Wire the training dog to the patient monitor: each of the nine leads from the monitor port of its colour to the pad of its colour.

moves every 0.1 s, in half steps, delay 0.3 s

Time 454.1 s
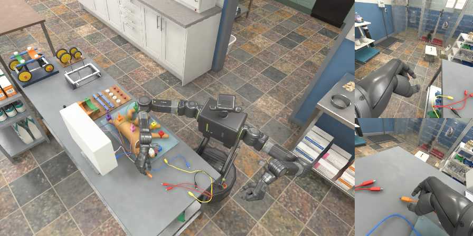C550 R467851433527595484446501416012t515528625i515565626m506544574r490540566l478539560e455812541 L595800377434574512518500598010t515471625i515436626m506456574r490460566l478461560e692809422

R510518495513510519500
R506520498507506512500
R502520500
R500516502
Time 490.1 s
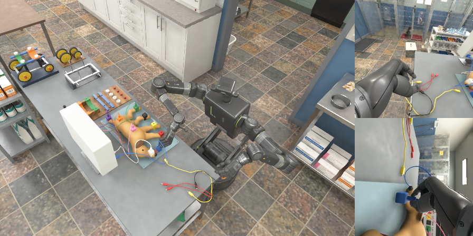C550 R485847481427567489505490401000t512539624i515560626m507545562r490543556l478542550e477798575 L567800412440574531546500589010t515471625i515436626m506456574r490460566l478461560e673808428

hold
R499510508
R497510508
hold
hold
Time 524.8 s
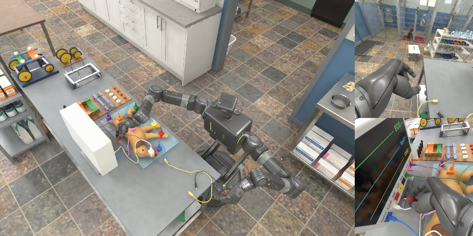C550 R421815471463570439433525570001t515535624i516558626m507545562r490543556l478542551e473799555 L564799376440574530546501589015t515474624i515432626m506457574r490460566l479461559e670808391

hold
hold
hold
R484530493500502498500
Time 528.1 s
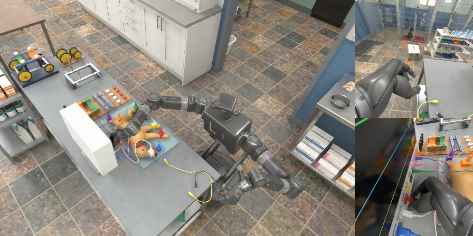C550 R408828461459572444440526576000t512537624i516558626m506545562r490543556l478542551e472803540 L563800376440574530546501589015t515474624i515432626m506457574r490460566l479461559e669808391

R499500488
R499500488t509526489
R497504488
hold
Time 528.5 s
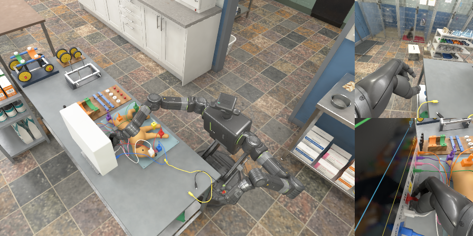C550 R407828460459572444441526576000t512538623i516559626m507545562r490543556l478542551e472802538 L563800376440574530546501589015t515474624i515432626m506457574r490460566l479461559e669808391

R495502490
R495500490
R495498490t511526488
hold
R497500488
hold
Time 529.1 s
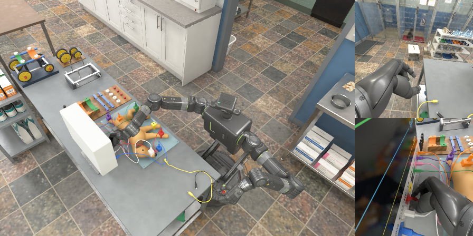C550 R407828460459572444441526576000t512538624i516559626m507545562r490543556l478542551e472803538 L563800376440574530546501589015t515474624i515432626m506457574r490460566l479461559e669808391

hold
R500500496
R502498502
R502498504
hold
R504496502
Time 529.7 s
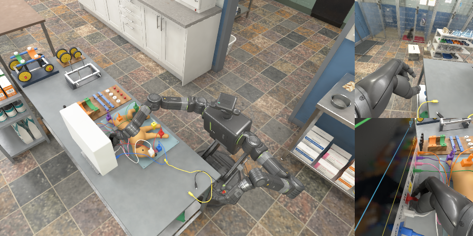C550 R407828460459572444440526576000t513538624i516559626m507545562r490543556l478542551e472803538 L563800376440574530546501589015t515474624i515432626m506457574r490460566l479461559e669808391

hold
hold
hold
Rt505514495i503485495
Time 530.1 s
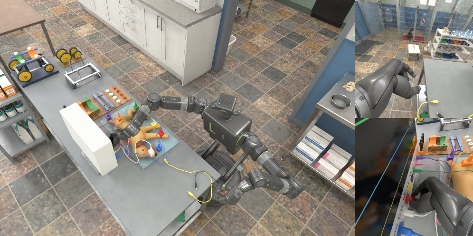C550 R407828460459572443440526576000t514537624i516559626m507545562r490543556l478542551e472803539 L563800375440574530546500589015t515474624i515432626m506457574r490460566l479461559e669808391

R504492504500500500500t499500500i500499500
R522466523502500502500t500499500i500501500
R541436541504498504500t500499500i499501500
R555416551507498508500t500498500i499501499
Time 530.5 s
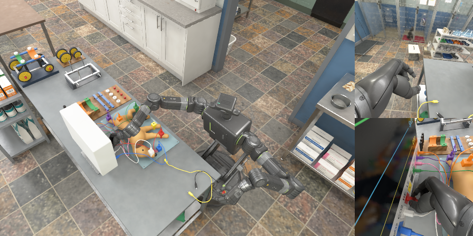C550 R407828460459572443440526576000t514537624i516559626m507545562r490543556l478542551e472803539 L563800375440574530546500589015t515474624i515432626m506457574r490460566l479461559e669808391

R561418546511496509500t500493500i499505499m500500502r500499502l500500502
R568426528515496511500m500499507r500498506l501498505
R574436505515496511500t501496500i500502500m500499505r500498504l501497504
R574460469515496513500m500499507r500497504l501498504
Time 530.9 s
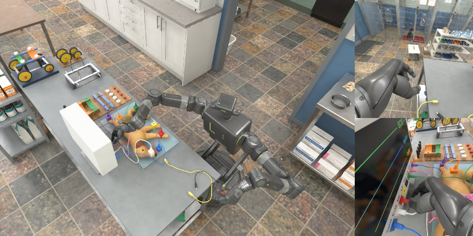C550 R415816468457572445438521576003t514535624i515561626m507545563r490543556l478542551e472799546 L563799376440574530546501589015t515474624i515432626m506457574r490460566l479461559e669808391

R564488438515496513500m500500505r500498504l500500503
R529518418515496513500m500500505
R491540416513496511500l500500502
R461554428513496511500r500501502
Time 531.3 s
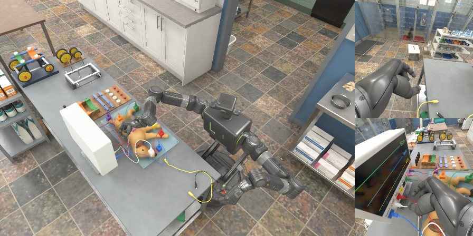C550 R429805466452573451435508575009t515530624i515565625m507543570r490540562l479539557e474793546 L563800376440574530546501589015t515474624i515432626m506457574r490460566l479461559e669808391

R450558443511496511500
R458550465507498510500
R473540482
R488528495
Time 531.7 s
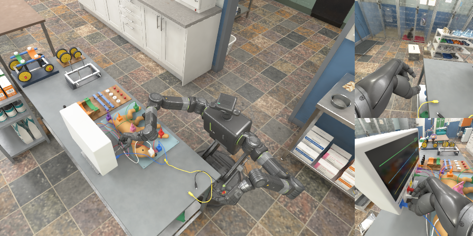C550 R428812452448574456433497574009t515530624i515564625m507543574r490539565l478539559e474793531 L563800375440574530546500589015t515474624i515432626m506457574r490460566l479461559e669808391

R496516500500500500500
hold
hold
hold
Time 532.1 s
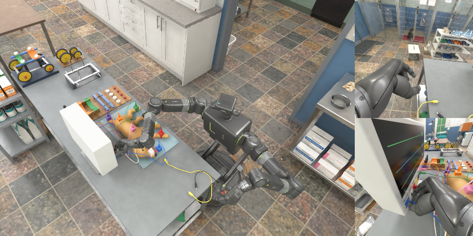C550 R422821446446573458432491573009t515530624i515564625m507543574r490540566l478539559e475797525 L563800375440574530546500589015t515474624i515432626m506457574r490460566l479461559e669808391

R498520504
R496538506
R496540506
R498520506
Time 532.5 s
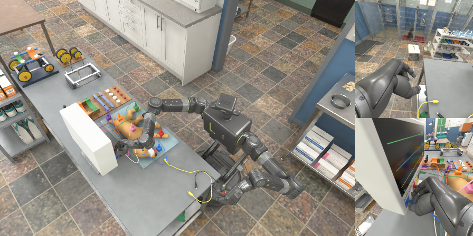C550 R422822446446573458432491573009t515530624i515564625m507543574r490540566l478539559e475798525 L563800375440574530546500589015t515474624i515432626m506457574r490460566l479461559e669808391

R500508504
hold
hold
hold
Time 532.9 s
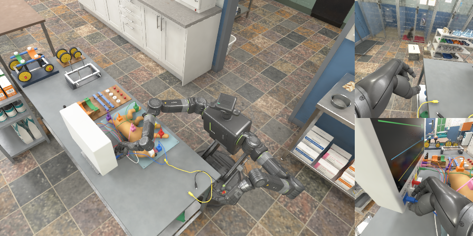C550 R421829447446573459432491573009t515530624i515564625m507543574r490540566l478539559e474801526 L563800375440574530546500589015t515474624i515432626m506457574r490460566l479461559e669808391

R500496502t500504500i500495500
R500496502500498500500
Rt500504500i501494500
Rt500503500i501494500
Rt500499500i500497500
R500498502t501508497i502491496m500500499r500500499
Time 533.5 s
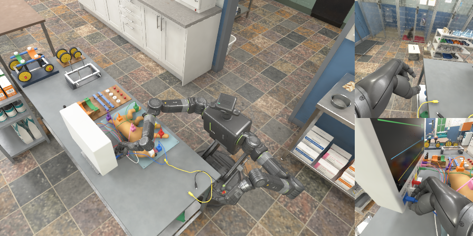C550 R421829446446573458432491573005t515532624i515561626m507543574r490540566l478539559e474801526 L563800375440574530546500589015t515474624i515432626m506457574r490460566l479461559e669808391

Rt502518493i503482492m500500497r500500497l501500497
Rt503525490i505477489
Rm500500497r500500497
Rm500500497r500500497l501501498
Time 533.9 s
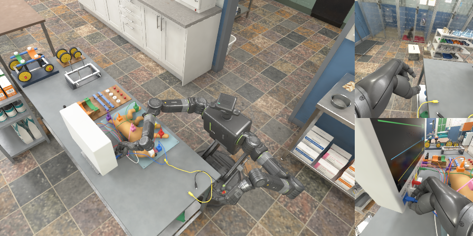C550 R421829447446573458432491573003t515533624i516558626m507544574r490540565l478539559e474801526 L563800375440574530546500589015t515474624i515432626m506457574r490460566l479461559e669808391

Rm500500497l501501498
R500498500t503524490i505475488m500500497r500500497l500500498
R500498498t502525490m500500497l500500498
R498500494m500500497r500501497l500500498
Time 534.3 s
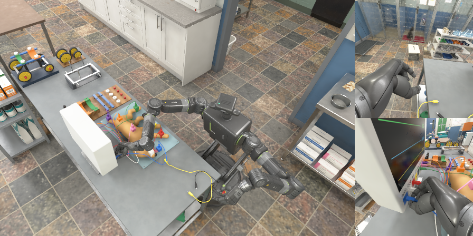C550 R421829446446573458432491573000t515535623i516557625m507544569r490540561l479540555e474801526 L563800375440574530546500589015t515474624i515432626m506457574r490460566l479461559e669808391

R497500492t503525490m500500497l500501498
R495502490m500500497
R495502488t504524490m500501498r499501499l500501499
R495502486
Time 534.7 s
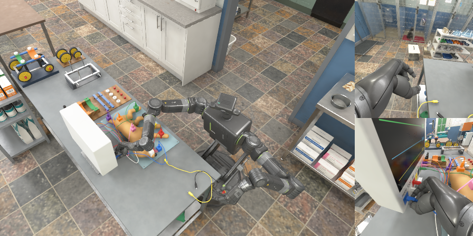C550 R421829446446573458432491573000t514536623i516557625m507544566r490540558l479540553e474801525 L563800376440574530546501589015t515474624i515432626m506457574r490460566l479461559e669808391

R497502486
R497504488i505474487r500502499
R495506488
R493504490
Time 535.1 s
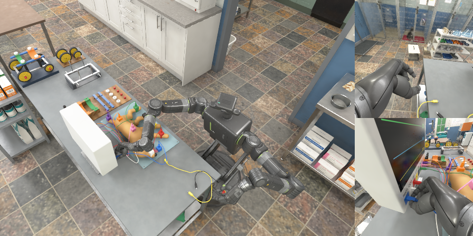C550 R421829446446573459433491573000t513536623i516558625m507545563r490541557l478541551e474801524 L563800376440574530546501589015t515474624i515432626m506457574r490460566l479461559e669808391

R493502492
hold
R495500490
Rt507522490
R495502490
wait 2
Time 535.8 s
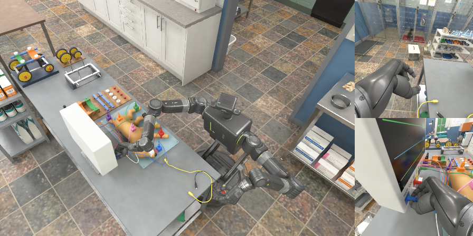C550 R421829445446573459433491573000t513537623i516558625m507545563r490543556l478541551e474801523 L563800376440574530546501589015t515474624i515432626m506457574r490460566l479461559e669808391

R498500496
R500498502
R502498502
R502498502
hold
R502496500
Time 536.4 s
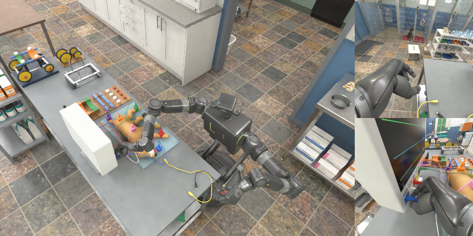C550 R421829446446573459432491573000t514536623i516558625m507545563r490543556l478541551e474801524 L563800375440574530546501589015t515474624i515432626m506457574r490460566l479461559e669808391

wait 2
Rt503512496i502486495
R504492504t500501500i500499500
R523464521500496500500t500499500i500501500e500474526
R547432539500492500500t500499500i500501500e497464552
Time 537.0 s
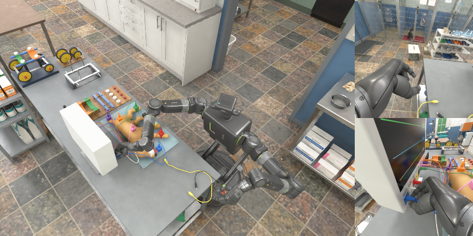C550 R421829446446573458432491573000t515536623i516558625m507545563r490543556l478541551e474801525 L563800375440574530546500589015t515474624i515432626m506457574r490460566l479461559e669808391

R571414551498486498500t500498499i500501499e498458564
R583426547498482498500t500496501i499504500m500500503r500500503l500499503
R594446532498478498500t500496501i499504500m500500505r500499504
R605468515500476498500t500497501m500499504r500496505l501497504
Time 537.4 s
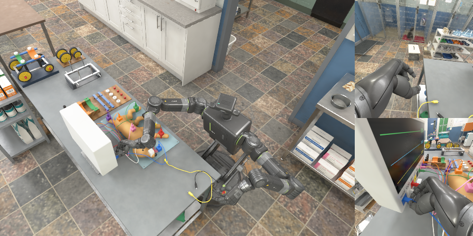C550 R425823449447573457430491571002t515535623i516559625m507545563r490543556l478541551e474797530 L563800375440574530546500589015t515474624i515432626m506457574r490460566l479461559e669808391

R610492499500476496500t500498501m499499506r500498505l501499504e505478512
R614508489500478496500r500500504l500500504e510474497
R613524481498478496500m499501503r500501503e509472487
R611532475498476498500m500500502r500500502l500500502e511472477
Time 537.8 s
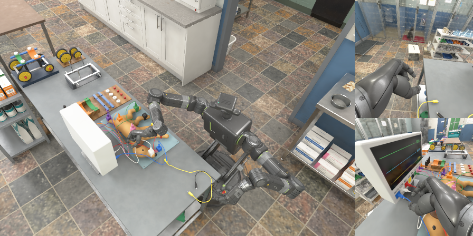C550 R444811455454572449421492560008t515531624i515564625m507544567r490541560l478540555e474792540 L563800375440574530546500589015t515474624i515432626m506457574r490460566l479461559e669808391

R606534471498476498500m500500502e512476465
R608536473500478496500r500499501e515474455
R606538471500478496500m500500502e515482447
R606536471498476498500r500500501e516486443
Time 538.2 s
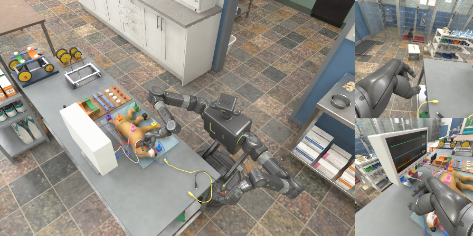C550 R466815451464572441412494547010t514529625i515564625m506544572r490541565l478539559e476786538 L563800375440574530546500589015t515474624i515432626m506457574r490460566l479461559e669808391

R604536471498476498500e524476440
R606536473498476496500e528476436
R606534471498478496500
R606536473500478496500
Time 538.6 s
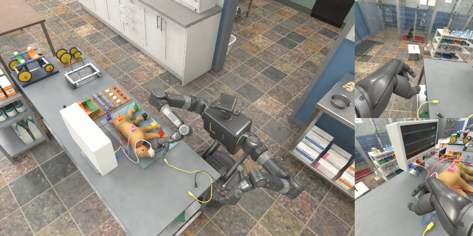C550 R488822444474572436406496533009t514529625i515564625m506543574r490540566l478539559e479782528 L563800375440574530546500589015t515474624i515432626m506457574r490460566l479461559e669808391

R604538471500478498500
R604534471498476498500e531528416
R604536471498476498500e537534415
R602540471498476498500e543528419 L500496504
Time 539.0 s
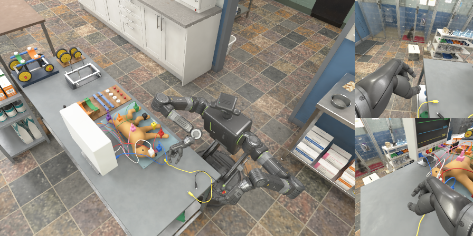C550 R510830438486572432402498518009t514529625i515564625m506543574r490540566l478539559e484780514 L563800375440574530546501589015t515474624i515432626m506457574r490460566l479461559e669808391

R598546468498478498500
R590552468498478496500
R564550474498486498500
R537544482498492498500e520546463
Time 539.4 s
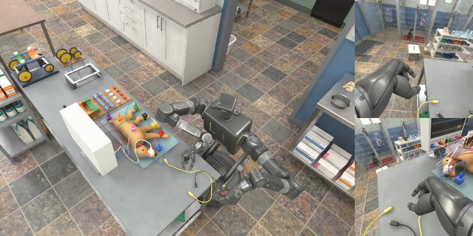C550 R532838432497571430400499502009t514529625i515564625m506543574r490540566l478539559e492785497 L563800375440574530546500589015t515474624i515432626m506457574r490460566l479461559e669808391

R515532489e509546477
R504520494e497538490
Re498520496
hold
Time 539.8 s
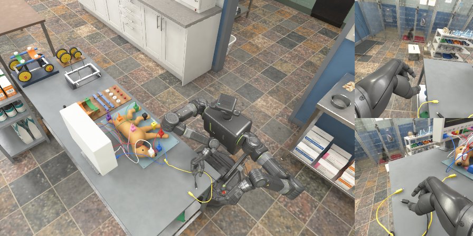C550 R545847426505571429400500492009t514529625i515564625m506543574r490540566l478539559e500792485 L563800375440574530546500589015t515474624i515432626m506457574r490460566l479461559e669809391

hold
hold
R488514475500498500500e492524501
R481528453500496502500e496536496
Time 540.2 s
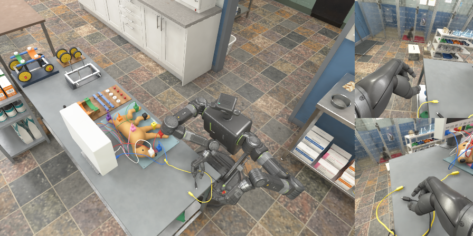C550 R546851425506570429400500491009t514529625i515564625m506543574r490540566l478539559e499797484 L563800375440574530546500589015t515474624i515432626m506457574r490460566l479461559e669808391

R481536457e494544496
R491530481e498534496
R498522496
R500514502
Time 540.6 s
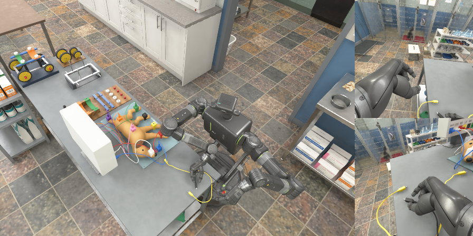C550 R544855419507571430401500490009t514529625i515564625m506543574r490540566l478539559e498801484 L563800375440574530546500589015t515474624i515432626m506457574r490460566l479461559e669808391

hold
hold
hold
Rt500506500i500496500
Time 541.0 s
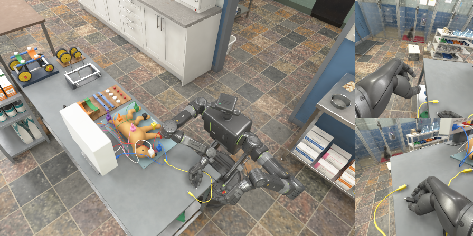C550 R543859417507571429401499490009t515530625i515564625m506543574r490540566l478539559e498805483 L563800375440574530546501589015t515474624i515432626m506457574r490460566l479461559e669808391

hold
R498498502t500506500i500495500
Rt500506500i501495500
Rt500504499i501497499
R500494502t501512495i502489496m500500498r500500498l501500498
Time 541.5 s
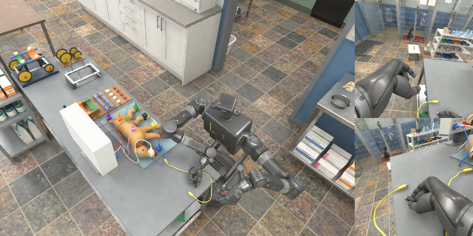C550 R543859417507571430401499490003t515534625i515561625m506544574r490540566l478539559e498806483 L563800375440574530546500589015t515474624i515432626m506457574r490460566l479461559e669808391

R500480502t502519492i503482492m500500497r500500497
R498458502498500500500t501511496i502489496m500500497r500500497l501500497
R488432503494496498500i501490497m500500497r500500497
R478414503490494497500m500500497r500500497l501500498
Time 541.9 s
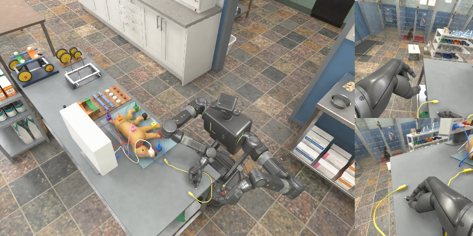C550 R543859417507571430401499490000t515536624i516559625m506544573r490540565l479539558e498805484 L563800375440574530546500589015t515474624i515432626m506457574r490460566l479461559e669808391

R466400502484492493500m500500497r500500497l500500498
R460396503481488491500
R452392503479488491500m500500497r500500497l500500498
R450394501477488491500
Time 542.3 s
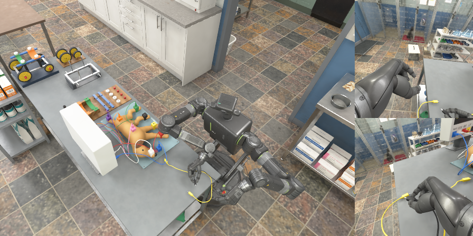C550 R541845417510567427401500487000t515536624i516559625m506544570r490540561l479539555e495799488 L563800375440574530546500589015t515474624i515432626m506457574r490460566l479461559e669808391

R448396501477488489500i502489496m500500497r500501498l500501498
R448396501479488489500t501512496i502488496m500500497
R446394501479488489500t501511496i502489496m500500497r499501499l500501499
R448394501477488491500m500501498r499501499l500501499
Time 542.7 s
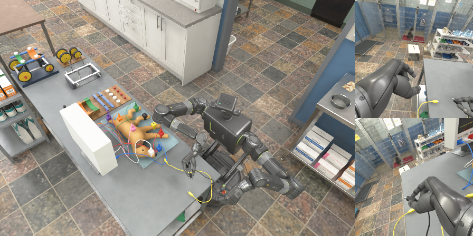C550 R531824416520555419402504479000t515536624i516559625m506544566r491540558l479539553e485792503 L563800375440574530546500589015t515474624i515432626m506457574r490460566l479461559e669808391

R448394501477488491500t501513495i502487495e480490569
R452394501477488491500t501512496i501489496r500501499l500501499
R458388501477486489500t501515495i502487495r500501499
R464388502477486489500t502517494i503484494r500502499
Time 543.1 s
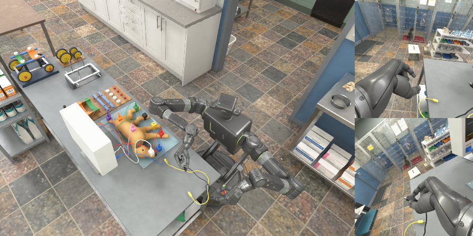C550 R521803416531541414405507470001t515536624i516559625m506545563r490541557l478541552e478790519 L563800375440574530546500589015t515474624i515432626m506457574r490460566l479461559e669808391

R470388502479488491500t502520493i503482493
R474384502479488491500t503522491i504480491
R482384501477488489500t503524490i504477490e505484508
R486386503477488489500e506480506
